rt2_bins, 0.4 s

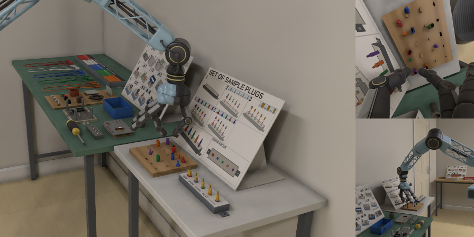R 748 190 78, -7 1 -100, -97 23 7, 18, tips 0 -22 176, 30 125 157, 0 20 178, -30 124 157. Camera 367 -1213 676, 26 90 -36, 96 -27 3

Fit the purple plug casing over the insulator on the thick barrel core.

0 128 141 124 129 128 121 225 128 128 128 128 128 128 128 128 128 128 128 128
